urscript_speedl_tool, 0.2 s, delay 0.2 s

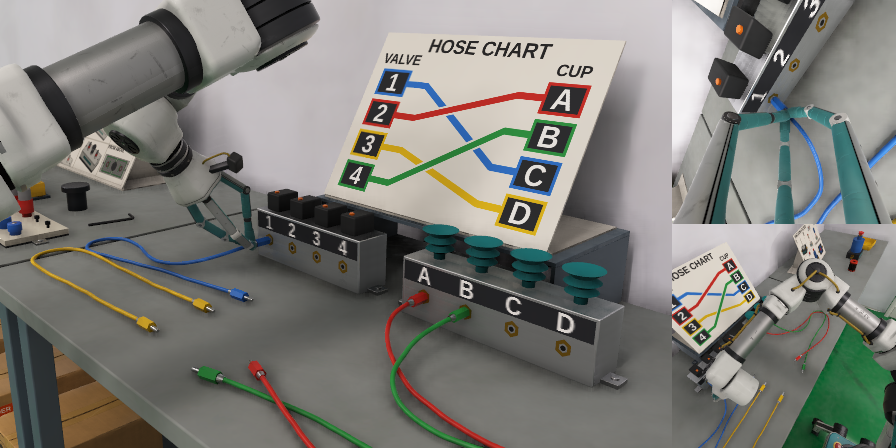R -139 363 1120, 45 74 50, -50 68 -54, 1, tips 0 4 196, 5 8 200, -6 5 200. Base. Camera 1230, 0 29 96, 100 -1 0

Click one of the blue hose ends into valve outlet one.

speedl(in_tool([0.000, -0.003, 0.006, 0.00, 0.00, 0.00]), a=5)
rq_move(136)
set_thumb([0.000, 0.000, 0.000])
set_index([0.000, 0.000, 0.000])
set_middle([0.000, 0.000, 0.000])
set_base([0.000, 0.000, 0.00])
